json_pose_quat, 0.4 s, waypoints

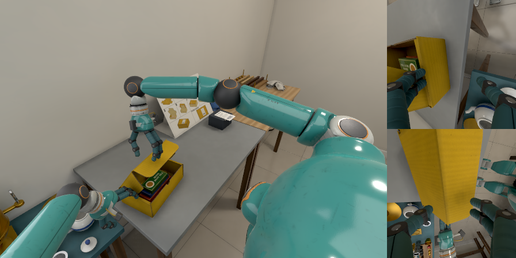R 560 17 222, -27 16 -95, -95 -21 23, 70, tips 0 -44 146, 12 43 147, -12 43 147. L 548 151 62, 9 -52 -85, -4 85 -52, 96, tips 0 57 146, 12 -57 146, -12 -56 146. Base. Camera 91 332 679, 53 -65 -54, -77 -64 2
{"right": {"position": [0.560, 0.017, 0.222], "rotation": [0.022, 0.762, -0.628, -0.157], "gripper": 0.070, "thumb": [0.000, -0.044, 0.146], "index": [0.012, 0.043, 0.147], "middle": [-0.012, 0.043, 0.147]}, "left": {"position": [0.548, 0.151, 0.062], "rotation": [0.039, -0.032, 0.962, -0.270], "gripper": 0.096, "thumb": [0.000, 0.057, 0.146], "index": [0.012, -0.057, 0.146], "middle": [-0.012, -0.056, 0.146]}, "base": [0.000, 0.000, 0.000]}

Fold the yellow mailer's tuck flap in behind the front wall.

{"right": {"position": [0.555, 0.023, 0.202], "rotation": [0.017, 0.766, -0.625, -0.151], "gripper": 0.050, "thumb": [0.000, -0.030, 0.144], "index": [0.012, 0.031, 0.146], "middle": [-0.012, 0.031, 0.146]}, "left": {"position": [0.543, 0.154, 0.049], "rotation": [0.033, -0.025, 0.968, -0.248], "gripper": 0.081, "index": [0.012, -0.031, 0.147], "middle": [-0.012, -0.054, 0.147]}}
